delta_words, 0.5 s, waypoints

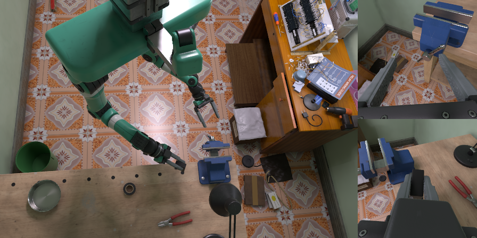R 154 1295 261, 77 57 -28, -35 0 -94, 21. L 322 1376 513, 49 57 -65, -80 0 -60, 80. Base. Camera 2393, 10 93 35, 99 -11 0

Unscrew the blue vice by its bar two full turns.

R left 195 down 9 near 70 tipaway 2 cw 35 tipleft 3 close 21 L right 0 tipaway 0 B500500500
